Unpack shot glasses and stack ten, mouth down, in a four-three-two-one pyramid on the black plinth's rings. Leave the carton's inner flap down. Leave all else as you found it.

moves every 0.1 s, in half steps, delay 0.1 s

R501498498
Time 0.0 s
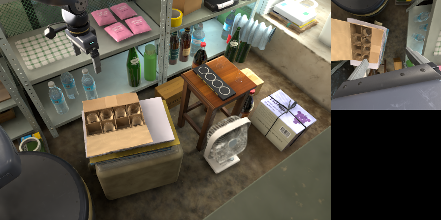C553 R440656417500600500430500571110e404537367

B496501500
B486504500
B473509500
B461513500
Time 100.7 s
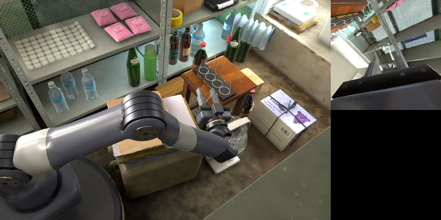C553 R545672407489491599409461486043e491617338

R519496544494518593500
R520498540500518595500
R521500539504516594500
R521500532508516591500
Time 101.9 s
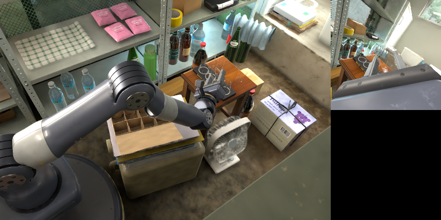C553 R560676429540499592570436469043e484613353

R530544523532520582500
R525546521526516561500
R518538515515510537500
R508520507507506517500
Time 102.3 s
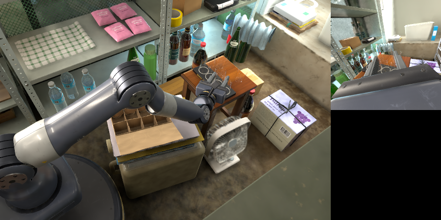C553 R567687434551507585586495449043e485620359

R501504503503502505500
hold
hold
hold
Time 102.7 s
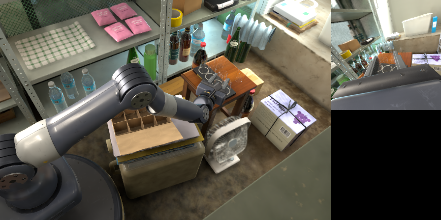C553 R567689435552508585585500447043e485621360

hold
hold
R501496498
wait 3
R506498513
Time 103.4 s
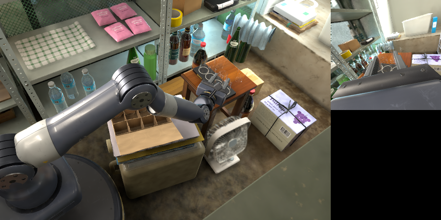C553 R568689435552508585585500447043e485621359

R516500528
R524504542
R527508545
R523512539
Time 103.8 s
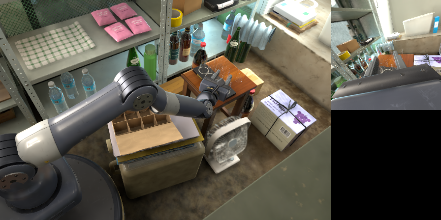C553 R572690443552508585585500447043e486628363

R517512531
R509506516
R503502505
hold
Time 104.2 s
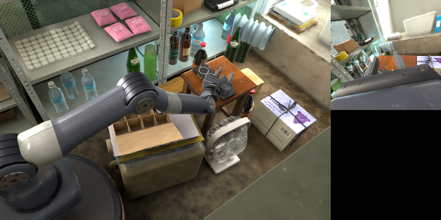C553 R575692447553508585585500447043e486634365

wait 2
R499502497499500502500
R501506498
R500506500498500499500
R500504500
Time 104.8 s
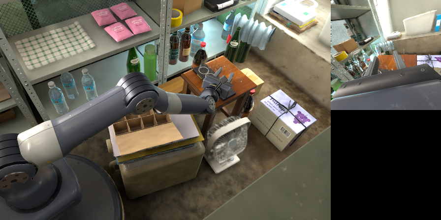C553 R575693447552509585585501447043e486634365

R498504499
R498504499
R500504500
R500504500
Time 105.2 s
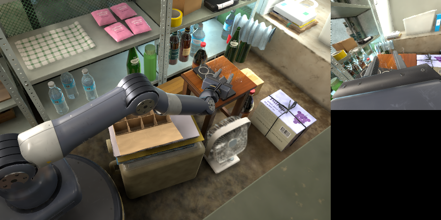C553 R575695447553509585585500447043e486635365

R499504497
R499506497
R500498500
hold
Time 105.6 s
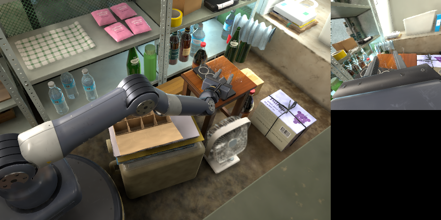C553 R575695448552509585585499447043e486636365

hold
hold
hold
hold
R499498497500500500513
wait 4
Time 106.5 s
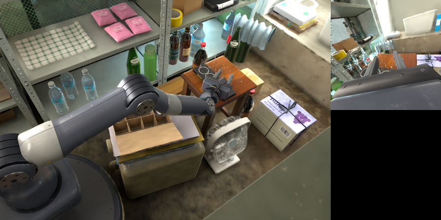C553 R575695447553509585585500447046e486636365

hold
hold
hold
R492488487
R484476473
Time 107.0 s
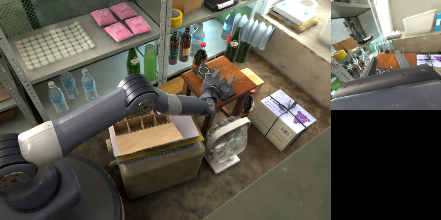C553 R575695447552509585585500447056e486636365

R479466463
R473464460499498497534
R460452455487490487500
R444442452474480477500
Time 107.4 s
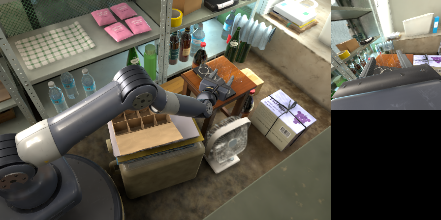C553 R569688439552510585586497448067e485625362

R427440448464470463500
R412446447455460451500
R403454451451452446500
R399464456449446443500
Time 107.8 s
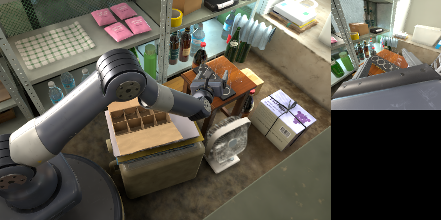C553 R553676428535522591588459476090e479604352

R395472461452442442500
R394480463454440442500
R388488463458436444500
R382496461460432444500
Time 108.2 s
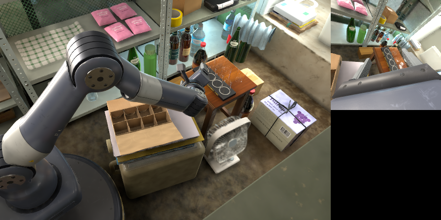C553 R531670420510544589561427530090e468587345

R378506455462430449500
R375514452467430453500
R372526449472434459500
R381536452475442466500
